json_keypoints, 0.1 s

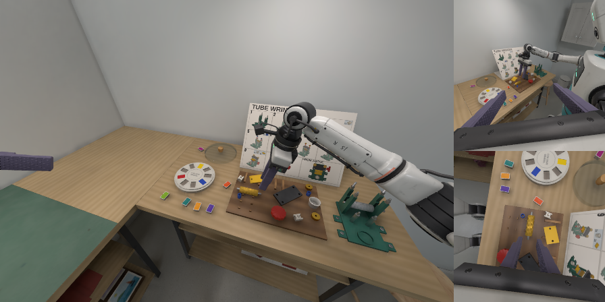R 541 -82 86, 4 20 -98, 98 -19 0, 38. L 261 299 341, 44 -82 -38, -80 -54 25, 128. Base. Camera 157 9 489, 81 9 -58, 11 -99 0
{"right": {"points": [537.1, -105.9, 203.6, 513.0, -76.7, 86.1, 569.8, -87.7, 86.0]}, "left": {"points": [208.4, 397.4, 386.6, 201.5, 259.2, 359.8, 320.1, 339.7, 322.8]}, "base": [0.0, 0.0, 0.000]}

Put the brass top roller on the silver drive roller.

{"right": {"points": [540.8, -72.7, 186.5, 517.4, -43.1, 69.0, 574.2, -54.1, 69.1]}, "left": {"points": [208.4, 397.5, 386.5, 201.5, 259.2, 359.8, 320.1, 339.6, 322.9]}}
